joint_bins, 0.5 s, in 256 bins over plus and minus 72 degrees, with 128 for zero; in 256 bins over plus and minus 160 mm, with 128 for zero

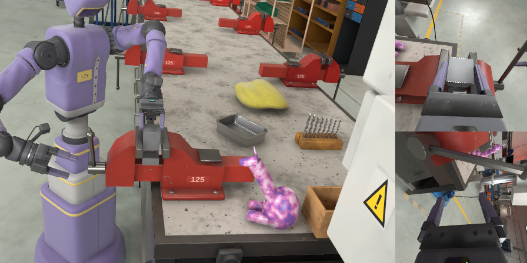R joints 18 65 -9 70 -48 61 -156, 419 -344 134, 66 66 -37, 44 7 90, 68. L joints 122 0 -140 82 -13 -13 -29, 508 -111 215, 63 -64 -44, -71 -70 0, 50. Torso joints 380. Camera 1187 -890 754, -49 74 -46, 80 60 11

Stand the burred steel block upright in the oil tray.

128 128 128 128 128 128 128 254 153 136 119 138 139 137 134 139 128
